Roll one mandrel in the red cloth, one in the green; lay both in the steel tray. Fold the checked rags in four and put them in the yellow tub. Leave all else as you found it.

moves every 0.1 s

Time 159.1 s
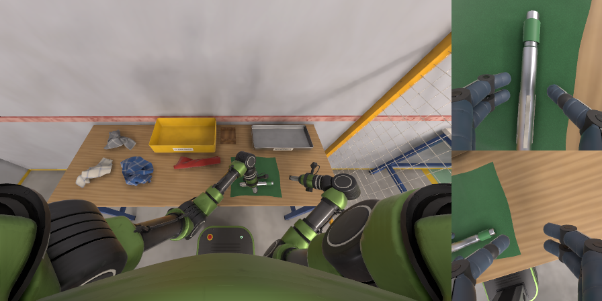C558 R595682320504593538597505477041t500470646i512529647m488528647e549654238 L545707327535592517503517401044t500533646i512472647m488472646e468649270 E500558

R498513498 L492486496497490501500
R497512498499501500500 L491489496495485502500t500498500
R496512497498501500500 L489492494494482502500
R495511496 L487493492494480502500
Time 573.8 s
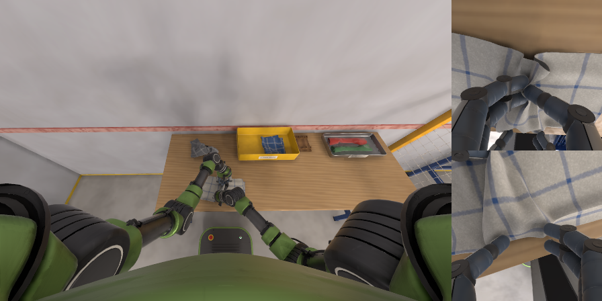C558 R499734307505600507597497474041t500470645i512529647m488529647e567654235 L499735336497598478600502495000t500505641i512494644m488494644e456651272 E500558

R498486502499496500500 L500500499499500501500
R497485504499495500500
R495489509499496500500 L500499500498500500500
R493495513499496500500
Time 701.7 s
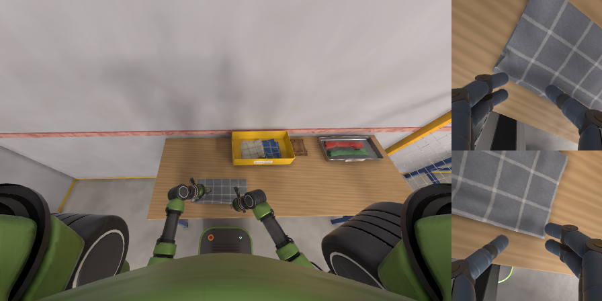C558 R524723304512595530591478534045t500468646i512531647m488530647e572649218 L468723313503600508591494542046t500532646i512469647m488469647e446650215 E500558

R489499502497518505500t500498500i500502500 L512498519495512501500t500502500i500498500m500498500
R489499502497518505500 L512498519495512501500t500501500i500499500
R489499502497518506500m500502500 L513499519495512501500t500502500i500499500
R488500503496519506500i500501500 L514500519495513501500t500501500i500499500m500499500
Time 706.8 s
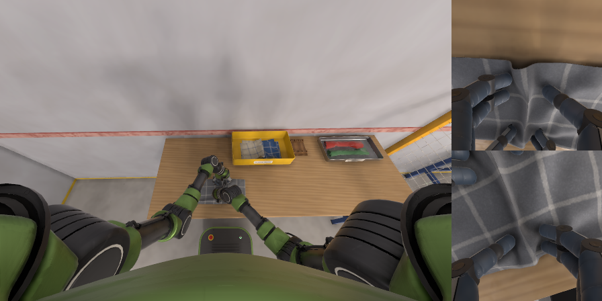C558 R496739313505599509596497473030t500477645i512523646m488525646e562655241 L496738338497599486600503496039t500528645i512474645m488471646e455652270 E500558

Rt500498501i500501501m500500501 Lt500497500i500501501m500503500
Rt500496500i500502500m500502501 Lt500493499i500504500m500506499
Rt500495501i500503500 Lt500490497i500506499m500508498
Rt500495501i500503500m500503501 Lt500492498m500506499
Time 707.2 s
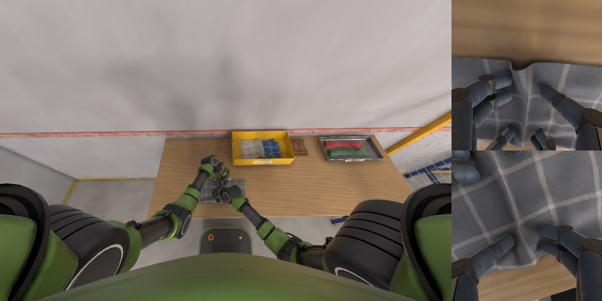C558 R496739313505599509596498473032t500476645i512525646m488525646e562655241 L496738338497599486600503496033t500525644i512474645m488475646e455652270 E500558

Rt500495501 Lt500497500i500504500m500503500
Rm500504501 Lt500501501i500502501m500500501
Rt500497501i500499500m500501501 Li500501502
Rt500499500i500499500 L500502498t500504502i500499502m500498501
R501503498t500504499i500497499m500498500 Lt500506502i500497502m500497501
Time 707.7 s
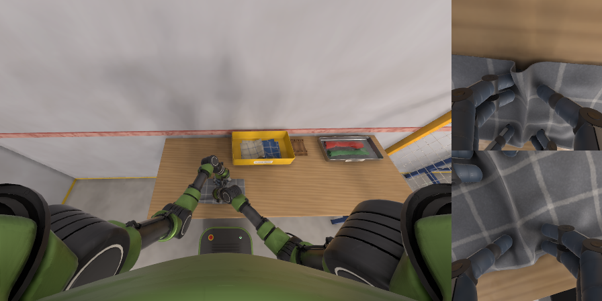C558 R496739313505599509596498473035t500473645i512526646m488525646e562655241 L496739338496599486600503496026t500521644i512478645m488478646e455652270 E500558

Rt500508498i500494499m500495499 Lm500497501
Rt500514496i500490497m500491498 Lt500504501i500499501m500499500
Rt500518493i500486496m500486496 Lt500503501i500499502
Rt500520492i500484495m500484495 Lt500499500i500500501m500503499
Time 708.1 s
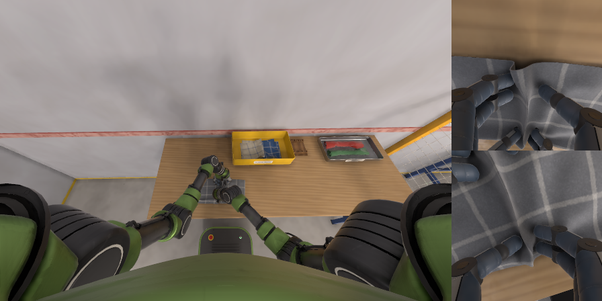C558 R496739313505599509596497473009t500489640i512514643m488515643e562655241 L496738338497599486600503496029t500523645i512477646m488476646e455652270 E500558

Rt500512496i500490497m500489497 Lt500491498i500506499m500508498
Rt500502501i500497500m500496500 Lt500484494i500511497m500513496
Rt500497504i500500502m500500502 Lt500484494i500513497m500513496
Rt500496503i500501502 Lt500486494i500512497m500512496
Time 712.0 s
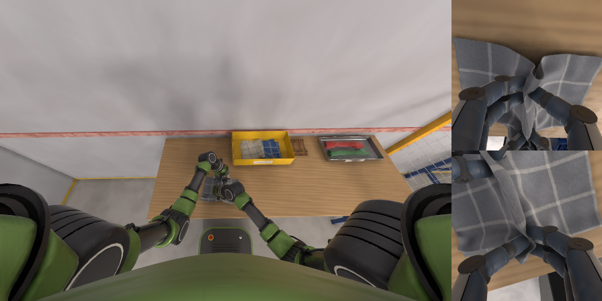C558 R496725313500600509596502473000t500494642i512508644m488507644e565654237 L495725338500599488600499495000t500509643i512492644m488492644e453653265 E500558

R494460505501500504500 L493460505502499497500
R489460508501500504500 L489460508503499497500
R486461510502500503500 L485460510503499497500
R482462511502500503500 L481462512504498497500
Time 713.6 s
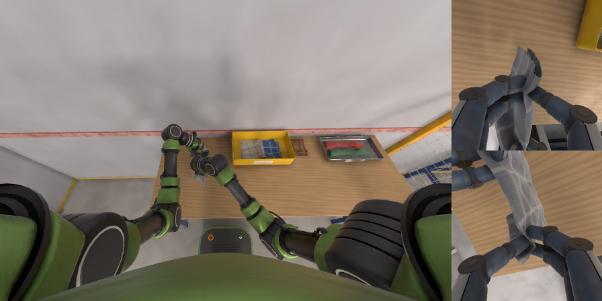C558 R466684335483597519594522473000t500494642i512508644m488507644e549654256 L465684360513599505599487502000t500509642i512492644m488492644e446651272 E500558

R468484524502501504500 L468484524504499498500
R469486523 L468486523504499499500
R471489521501500503500 L471488521503499499500
R476491517501500503500 L476491518502499499500
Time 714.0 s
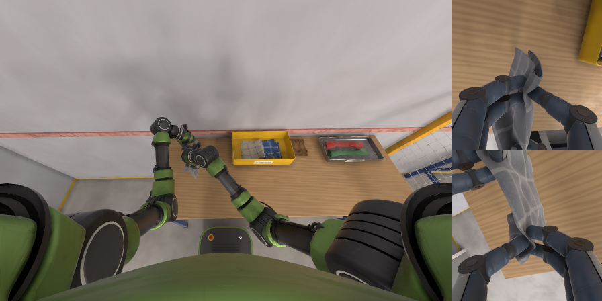C558 R455680343480596520593525473000t500494642i512508644m488507644e541651264 L454680368515598509599485502000t500508642i512492644m488493644e443649278 E500558

R482494513 L482494513502499500500
R490496507 L490496507
L496498502
hold
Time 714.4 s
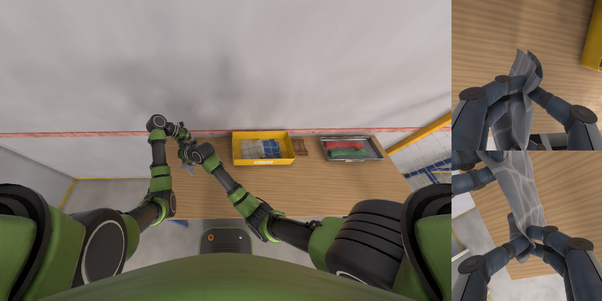C558 R451679346479596520592526472000t500494642i512508644m488507644e537650268 L451679370515598510599485503000t500508642i512492644m488493644e441647281 E500558

L501499499
hold
hold
hold
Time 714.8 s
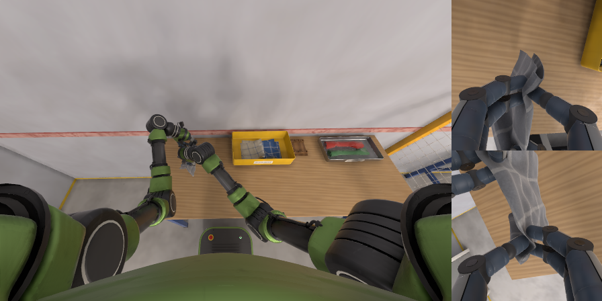C558 R451679346479595521592527473000t500494642i512508644m488507644e537650268 L450679371515598511599485503000t500508642i512492644m488493644e441647282 E500558

hold
R502498498 L502499499
R502498497
hold
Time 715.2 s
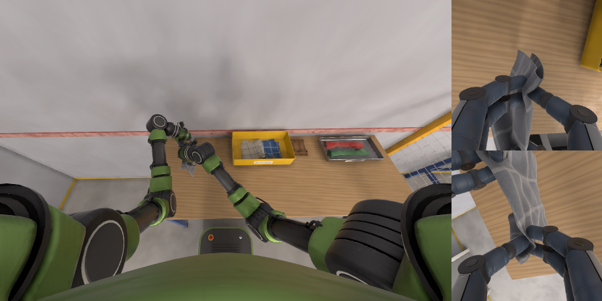C558 R451679346479595521592527473000t500494642i512508644m488507644e537650268 L451679371515598511599485503000t500508642i512492644m488493644e441647282 E500558

hold
hold
hold
hold
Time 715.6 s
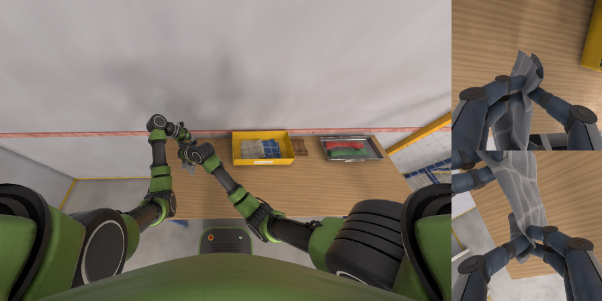C558 R451679346479595521592527473000t500494642i512508644m488507644e537650268 L451679371515598511599485503000t500508642i512492644m488493644e441647282 E500558

hold
hold
hold
B505494500
B513485500
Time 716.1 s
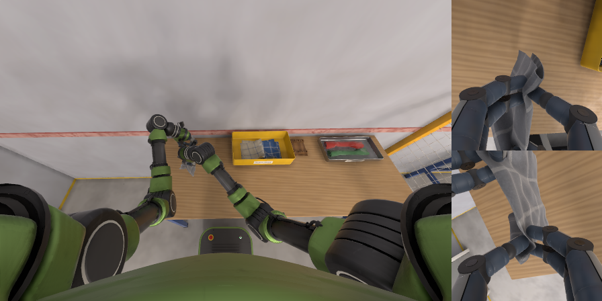C558 R452678346479595521592526473000t500494642i512508644m488507644e538650269 L451679371515598511599485503000t500508642i512492644m488493644e442647282 E500558

R503500501500500501500 L503499501500500500500 B521476501
B529468501
B535460500
B539455500
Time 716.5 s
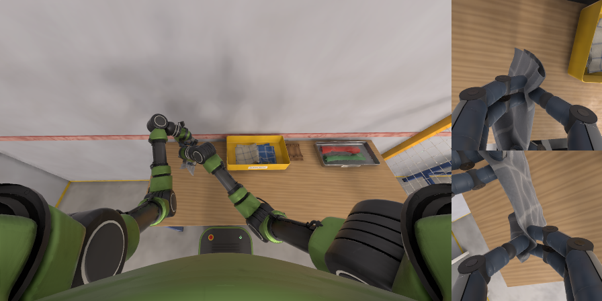C558 R452679347478595521592527472000t500494642i512508644m488507644e539650269 L452678372515598511599485503000t500508642i512492644m488493644e442647283 E500558

L502500500 B541453501
B542453501
B540455500
B536459500
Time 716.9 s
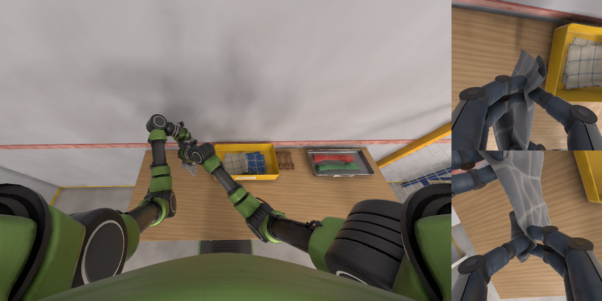C558 R451679346478595521592527473000t500494642i512508644m488507644e536650267 L450679370515598510599485503000t500508642i512492644m488493644e440647281 E500558

B531465500
B525472500
B518480500
B509489501
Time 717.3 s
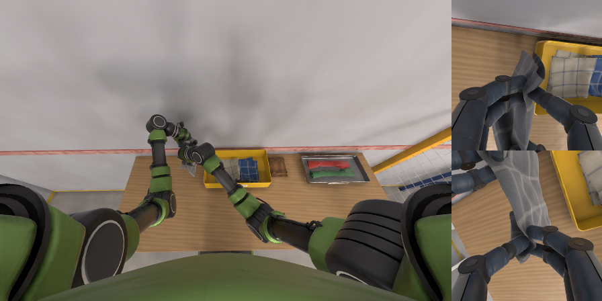C558 R450679345478595521592527473000t500494642i512508644m488507644e536650266 L450679370514598510599485503000t500508642i512492644m488493644e439647280 E500558

hold
hold
hold
hold
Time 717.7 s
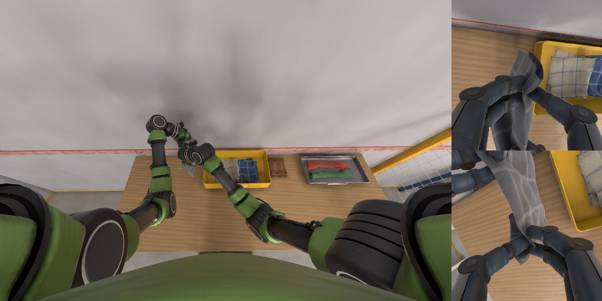C558 R451678346478595521592527473000t500494642i512508644m488507644e538650268 L451678370515598511599485503000t500508642i512492644m488493644e441648282 E500558

R503500502
hold
hold
hold
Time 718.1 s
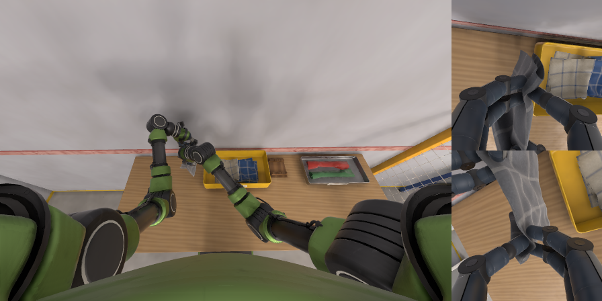C558 R451679346478595521592527472000t500494642i512508644m488507644e537650267 L451679371515598510599485503000t500508642i512492644m488493644e440647281 E500558

hold
R500499498
hold
hold
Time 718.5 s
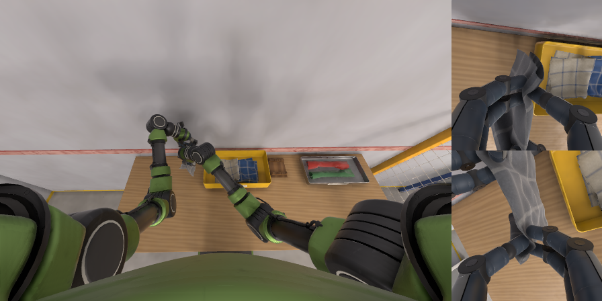C558 R451679346478595521592527473000t500494642i512508644m488507644e538650268 L451679371515598511599485503000t500508642i512492644m488493644e441647282 E500558

hold
hold
hold
hold
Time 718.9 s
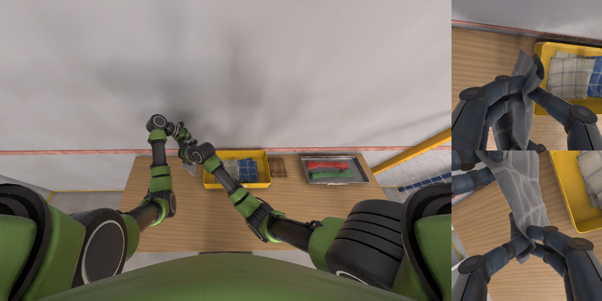C558 R451679346478595521592527472000t500494642i512508644m488507644e537650268 L451679371515598511599485503000t500508642i512492644m488493644e441647281 E500558

hold
hold
hold
hold
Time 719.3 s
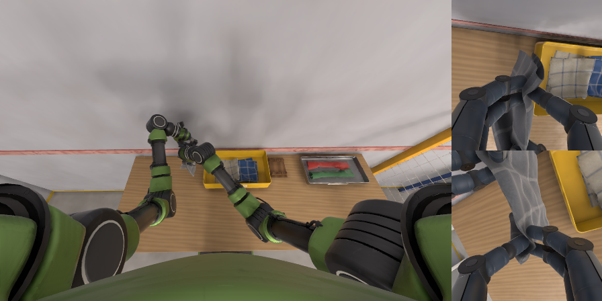C558 R451679346478595521592527473000t500494642i512508644m488507644e537650268 L451679371515598511599485503000t500508642i512492644m488493644e441647282 E500558

hold
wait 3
R501505498 L502505499
R502513498 L503512500500501500500
R504522498 L504522500
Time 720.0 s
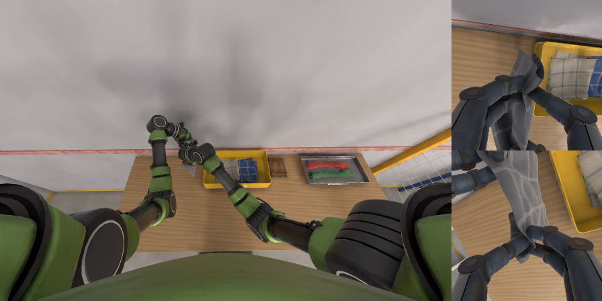C558 R451680346478595521592527472000t500494642i512508644m488507644e538650267 L451680371515598510599485503000t500508642i512492644m488493644e441647281 E500558

R506529499 L506528500
R509532499 L509532500
R512532499 L512532499
R515528499 L515528499
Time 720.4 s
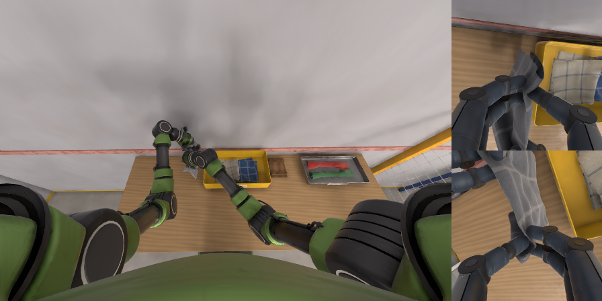C558 R453690346478595521592527473000t500494642i512508644m488507644e540651266 L453690371515598510599485502000t500508642i512492644m488493644e442648280 E500558

R518522498 L518522499
R523515498501501501500 L523515499501500501500
R528510498500501502500 L528510499501500502500
R535508499500500504500 L535507499501500503500
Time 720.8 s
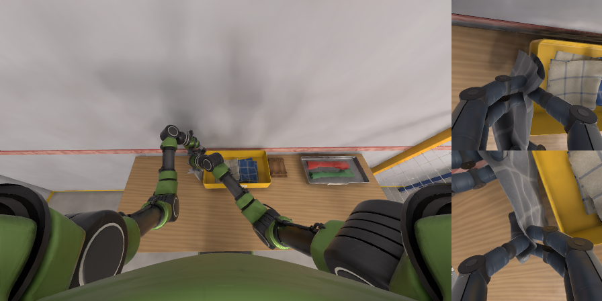C558 R461698346478595521592528472000t500494642i512508644m488507644e544652262 L460698371514598510599486502000t500508642i512492644m488493644e444649279 E500558

R539506499500500505500 L540506499500500504500
R542506499500500505500 L542505499500500505500
R543507498500500505500 L543506499500500506500
R542508499500500505500 L541507499501500506500
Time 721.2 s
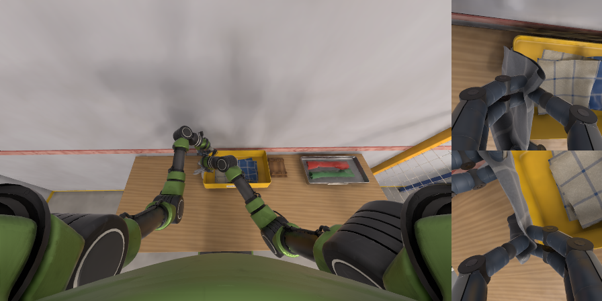C558 R474700346472594521590533472000t500494642i512508644m488507644e551654256 L474700371508599510600492502000t500508642i512492644m488493644e449649279 E500558

R539510499500500505500 L539509499501500505500
R536512499500500506500 L536511499501500505500
R534515499501500506500 L534514499500500506500
R533518498500500506500 L533517500500500506500
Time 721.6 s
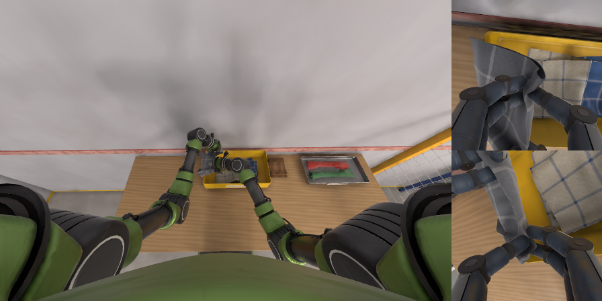C558 R487704346465591521587540472000t500494642i512508644m488507644e556655250 L486704371501599510600499502000t500508642i512492644m488492644e453648280 E500558

R532520499500500506500 L532520499500500506500
R531523499500500506500 L531522499501500506500
R530524498500500506500 L531522499501500506500
R529523498500500506500 L530523499501500505500
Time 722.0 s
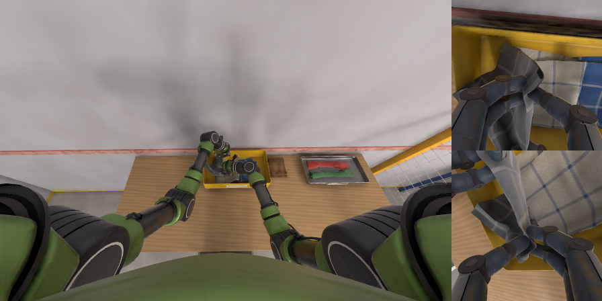C558 R497712346458589521584546472000t500494642i512508644m488507644e557655247 L497712371493599510600506502000t500508642i512492644m488492644e458646283 E500558

R529523498500500505500 L529523499501500505500
R529524499500500505500 L528523499501500504500
R528524499500500504500 L528523499500500503500
R525523499500500504500 L526522499500500502500
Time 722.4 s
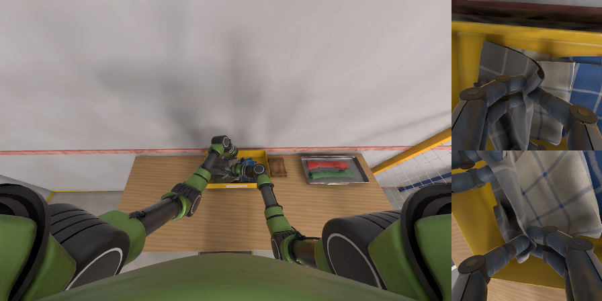C558 R507720346453586521581551472000t500494642i512508644m488507644e557655248 L507720371488599510599512502000t500508642i512492644m488492644e464643287 E500558

R522521499500500503500 L522520499500500502500
R518518499 L517517499
R513513498500500501500 L513513499501500501500
R507508498
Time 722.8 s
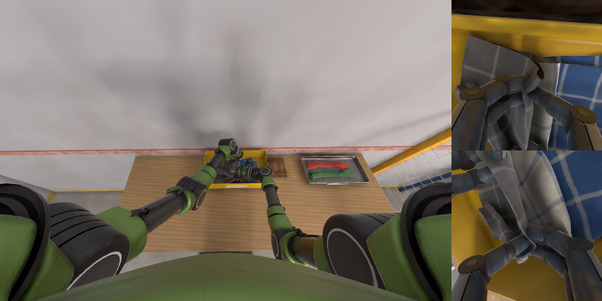C558 R514727346450584521579554472000t500494642i512508644m488507644e557655250 L514727371486598510599514502000t500508642i512492644m488492644e469640291 E500558

hold
L500500499
hold
hold
R500499499
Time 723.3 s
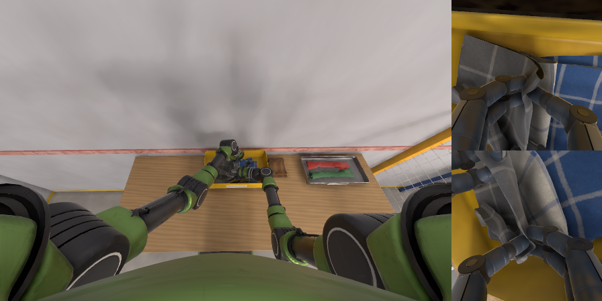C558 R515728346450584521579554472000t500494642i512508644m488507644e557655251 L515728371485598511599514502000t500508642i512492644m488492644e470639292 E500558

R498497499 L498497499
R495495499 L495494499
R490492499500499499500 L490489499500500499500
R485488499500499498500 L485485499500500498500
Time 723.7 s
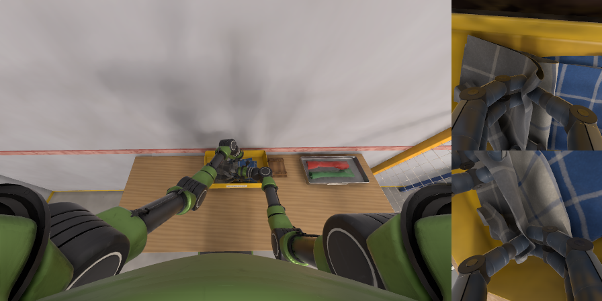C558 R514727346450584521580554472000t500494642i512508644m488507644e557655250 L513726371486598511599514502000t500508642i512492644m488492644e468640291 E500558

R481484499500498497500 L480480499
R478481498500498496500 L478477499500500498500
R477479499500497496500 L477474499500500497500
R477477499500497497500 L477473499500500497500
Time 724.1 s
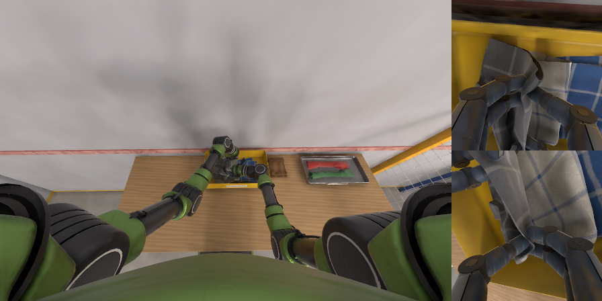C558 R507721346454586519583550474000t500494642i512508644m488507644e557655249 L507719371489599511599511502000t500508642i512492644m488492644e464644286 E500558

R478477499500497497500 L478472499500500497500
R479476499500498497500 L478472499500500497500
R479476499500497496500 L479472499500500497500
R480476499501497496500 L480471499500500497500
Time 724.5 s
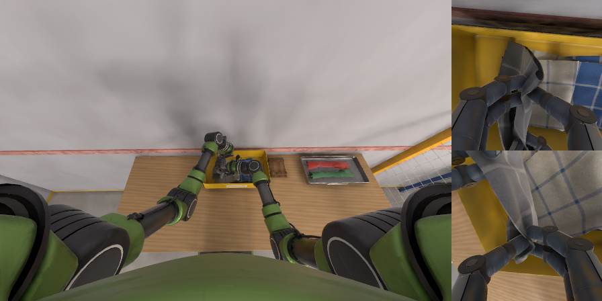C558 R500713346457588518585547477000t500494642i512508644m488507644e557655249 L499710371493599511600507502000t500508642i512492644m488492644e459647282 E500558

R481475499501497497500 L481470499500500497500
R482475499501497497500 L482470499500500497500
R482474498501497497500 L482469499500500496500
R483474498501497497500 L483469498500500496500
